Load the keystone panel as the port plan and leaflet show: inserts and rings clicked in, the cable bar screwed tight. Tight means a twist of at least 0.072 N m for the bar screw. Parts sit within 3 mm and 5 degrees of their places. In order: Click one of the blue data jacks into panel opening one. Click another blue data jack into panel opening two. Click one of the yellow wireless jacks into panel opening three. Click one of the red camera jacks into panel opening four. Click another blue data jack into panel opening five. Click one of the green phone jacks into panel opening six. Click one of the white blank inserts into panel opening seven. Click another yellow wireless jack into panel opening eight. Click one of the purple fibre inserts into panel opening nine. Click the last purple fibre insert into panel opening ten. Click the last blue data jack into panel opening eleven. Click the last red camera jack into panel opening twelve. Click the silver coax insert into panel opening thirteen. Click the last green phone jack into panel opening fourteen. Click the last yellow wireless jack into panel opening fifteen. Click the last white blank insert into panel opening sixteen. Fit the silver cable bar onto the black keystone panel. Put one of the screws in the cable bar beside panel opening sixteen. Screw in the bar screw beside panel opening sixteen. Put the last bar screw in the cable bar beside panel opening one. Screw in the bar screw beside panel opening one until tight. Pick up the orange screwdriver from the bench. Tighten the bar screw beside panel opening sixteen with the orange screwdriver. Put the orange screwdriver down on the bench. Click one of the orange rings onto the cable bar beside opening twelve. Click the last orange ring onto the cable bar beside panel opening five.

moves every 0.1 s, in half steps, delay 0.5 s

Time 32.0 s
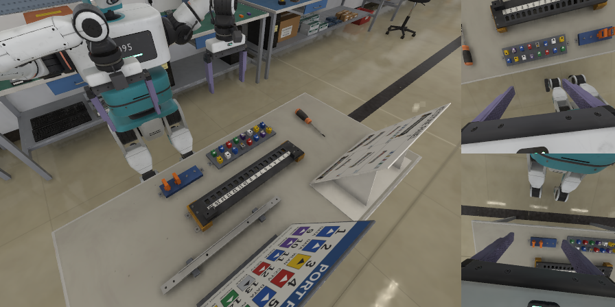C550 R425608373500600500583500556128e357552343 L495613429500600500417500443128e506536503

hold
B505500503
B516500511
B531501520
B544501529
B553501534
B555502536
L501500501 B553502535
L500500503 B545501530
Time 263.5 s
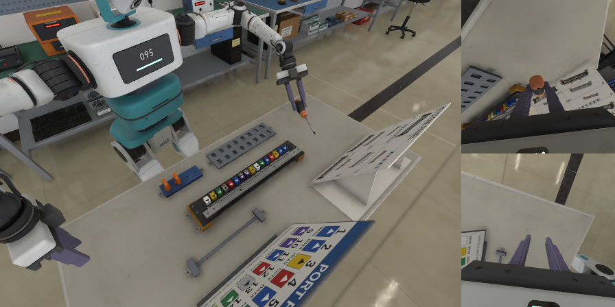C550 R411630282500600500427500568040e343568313 L575646436530572438595476518033e505581533

L500554503
L497536500
L500522500
L500510500
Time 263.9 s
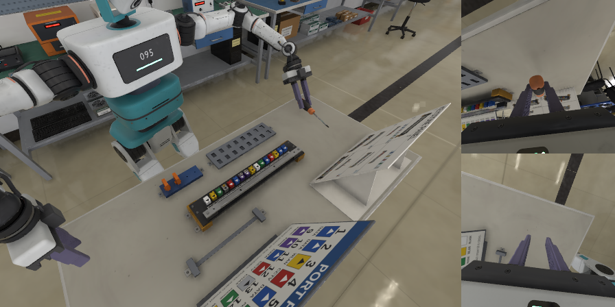C550 R411630282500600500427500568040e343568313 L586656450532572439589499545033e506582531

hold
hold
hold
hold
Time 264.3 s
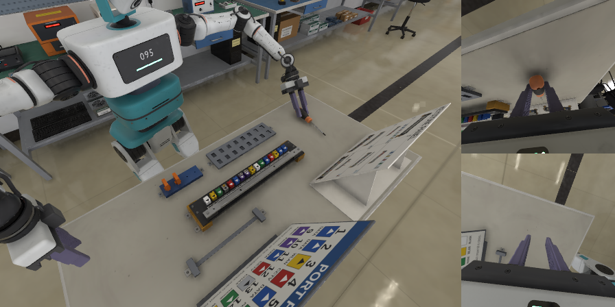C550 R411630282500600500427500568040e343568313 L587669451533572439588500547033e509585528

L497500500
hold
L499500499
L499500499499500501500
hold
L500502500500500500521
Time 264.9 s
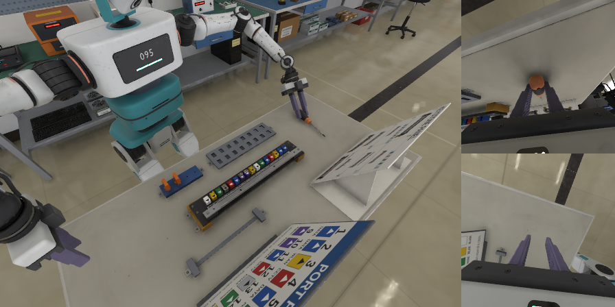C550 R411630282500600500427500568040e343568313 L587670451533572439588499547033e509586528

hold
hold
hold
L501500499
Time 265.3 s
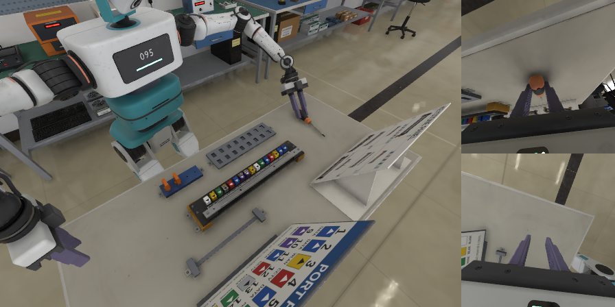C550 R411630282500600500427500568040e343568313 L587670451532572439588500547033e509586528

hold
R500500503500496500506 L500496500
R506504516500480500500 L500480500
R515506532500460500500 L500458500
R522510552500434500500 L500430500
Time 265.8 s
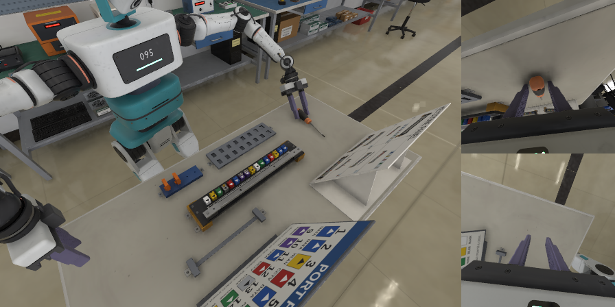C550 R411630282500600500427500568040e343568313 L587670451532572439588500547054e509586528

R528512568500412500500 L501410501500502500500
R531514577500402500500 L497406503503508503500
R533514580500400500500e514490495 L488414505508516503500
R535514579500400500500e522482494 L472436517522540507500
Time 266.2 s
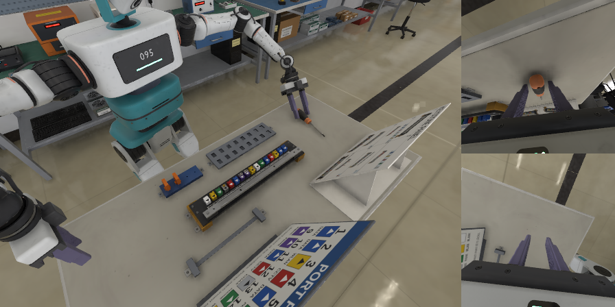C550 R412630284500600500423500563040e343568313 L587668451533572439588500547054e509585528

R534514577501400499500 L457458527533564511500
R532516578503400500500 L451470535541578507500
R532516578503402500500 L451474541545582500500
R532514578501402499500 L452474545546584494500
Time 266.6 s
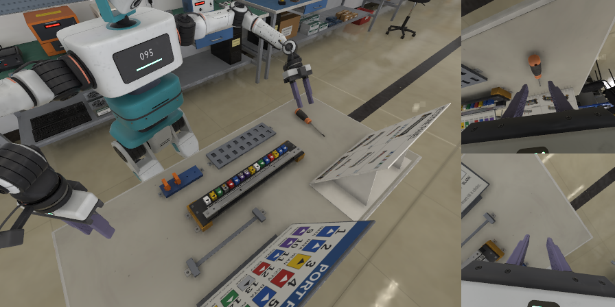C550 R417632295500600500401500517046e344568313 L587653451532572439589500546054e505581532

R532514578501400499500e549478492 L456472544546584489500
R532516578500400500500e559480491 L462472542542580481500
R534514577500400500500e564486491 L468474539535576479500
R532518576503404500500e567490494 L477480531527558482500
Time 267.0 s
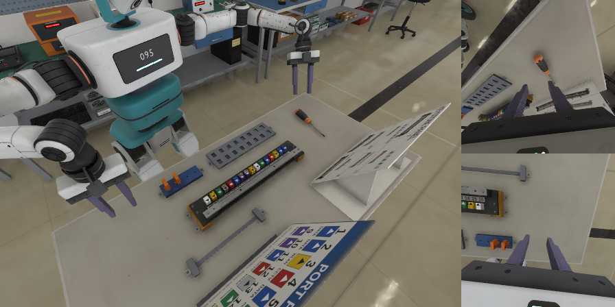C550 R425636315500600499424499436046e350565311 L578639457503587450600499504054e510581527

R531524571503410500500e570492497 L487486519516540485500
R523540557501430499500 L494494508507520493500
R515556538501454499500
R507556517501478499500
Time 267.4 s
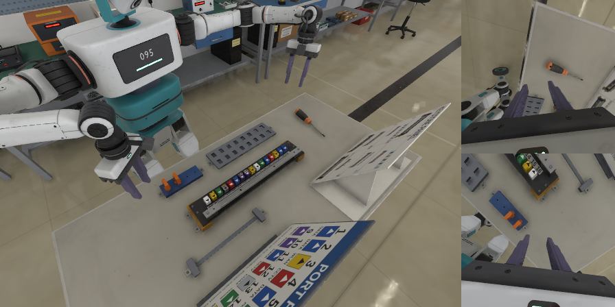C550 R431639330500600499480499402046e362561309 L570634465491598480587499451054e515579521

R503546503501494499500
R500526500
R500508500500500500500 L499500501
hold
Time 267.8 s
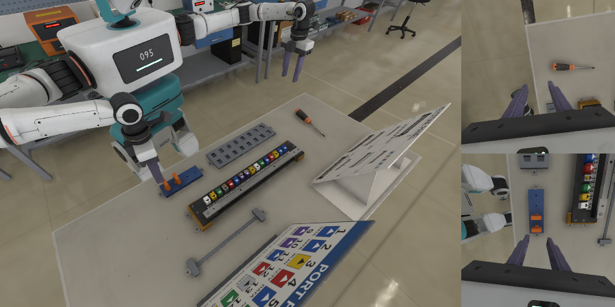C550 R438645348500600499553499415046e377560308 L566630471500600500562500421054e513578523

hold
hold
hold
R499518496
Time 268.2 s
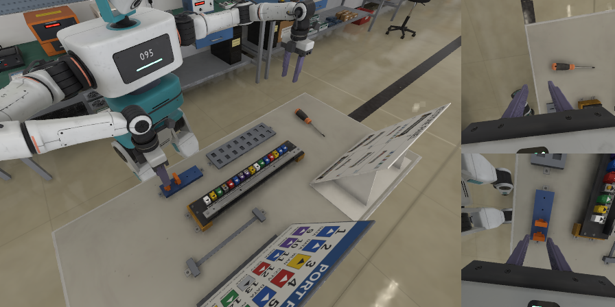C550 R439655350500600500561500421046e382565307 L566630471500600500562500421054e513578523

R499536493
R498540494
R499532499
R500518500
hold
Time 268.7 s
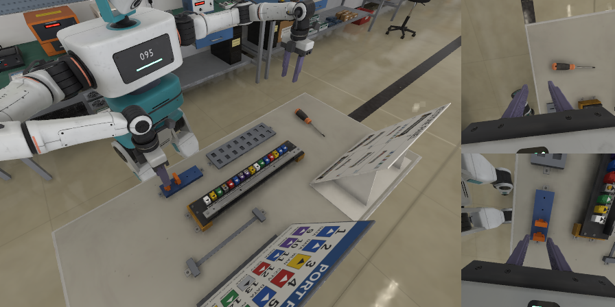C550 R439655350500600500562500421046e382565307 L565630471500600500562500421054e513578523

hold
R500500500500500500460
R500500500500500500460
R500500500500500500460
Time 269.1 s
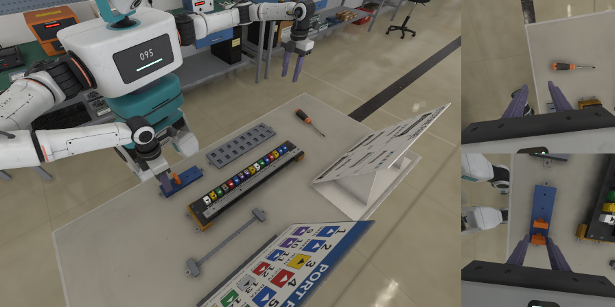C550 R439663349500600500562500421046e383569307 L565630471500600500562500421054e513578523

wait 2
R500500500500500500467
R500498500
R500482500e496486501
R500462500e491476502
R500436500e486468505
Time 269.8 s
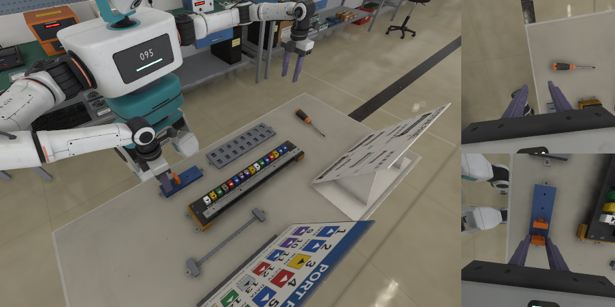C550 R439663349500600500562500421033e383569307 L565630471500600500562500421054e513578523

R500416500e478462506
R503410500e480460507
R511418498e491464508
R534444494e521474508
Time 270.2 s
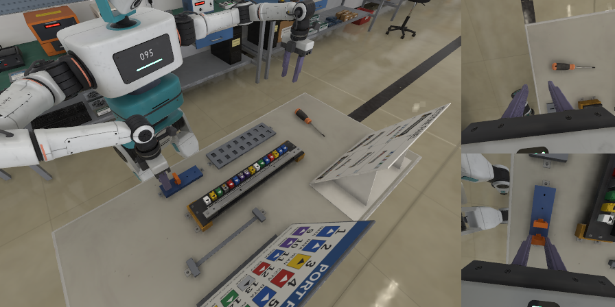C550 R439662349500600500561500421033e383568307 L565630471500600500562500421054e513578523

R560472492e546482507
R586490488500500500500e572490511
R602498485e581496516
R609500484
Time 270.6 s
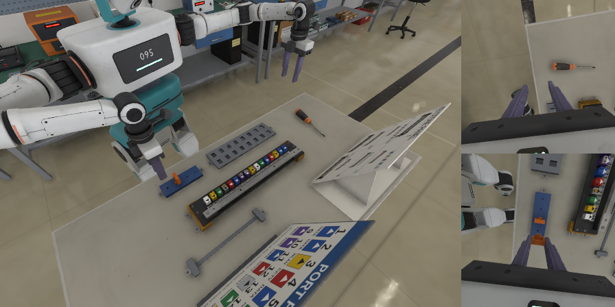C550 R439645349500600500561499421033e378560308 L565630471500600500562500421054e513578523

R610502483
R610502483
R610500483
R610500483
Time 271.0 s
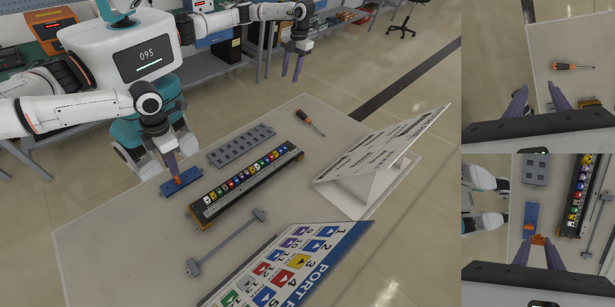C550 R451637347499600500561500421033e388556311 L565630471500600500562500421054e513578523

R610502483
R599502485
R583504485
R555514489
